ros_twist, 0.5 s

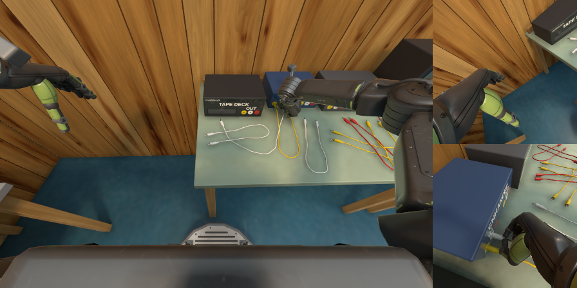R 656 -314 840, 50 21 -84, -1 -97 -25, 0, tips 17 37 106, 19 53 108, 7 45 63, -10 43 56, -22 42 51. L 379 341 1078, 1 0 -100, -100 0 -1, 96, tips 15 12 123, 21 -106 124, 4 -106 125, -13 -107 122, -28 -104 102. Base. Head 0 54. Camera 92 0 1327, 59 0 -81, 0 -100 0

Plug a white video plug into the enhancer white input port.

right_twist: {linear: {x: -0.019, y: -0.005, z: -0.005}, angular: {x: 0.00, y: 0.01, z: -0.01}}
right_gripper: {position: 0.001}
right_thumb: {thumb_x: 0.000, thumb_y: -0.004, thumb_z: 0.004}
right_index: {index_x: -0.002, index_y: 0.006, index_z: 0.004}
right_middle: {middle_x: 0.000, middle_y: 0.000, middle_z: 0.000}
right_ring: {ring_x: 0.000, ring_y: 0.000, ring_z: 0.000}
right_little: {little_x: 0.000, little_y: 0.000, little_z: 0.000}
left_twist: {linear: {x: 0.003, y: 0.000, z: -0.001}, angular: {x: 0.00, y: 0.00, z: 0.00}}
left_gripper: {position: 0.096}
left_thumb: {thumb_x: 0.000, thumb_y: 0.000, thumb_z: 0.000}
left_index: {index_x: 0.000, index_y: 0.000, index_z: 0.000}
left_middle: {middle_x: 0.000, middle_y: 0.000, middle_z: 0.000}
left_ring: {ring_x: 0.000, ring_y: 0.000, ring_z: 0.000}
left_little: {little_x: 0.000, little_y: 0.000, little_z: 0.000}
cmd_vel: {linear: {x: 0.001, y: 0.000}, angular: {z: 0.002}}
head: {pan: 0.00, tilt: 0.00}
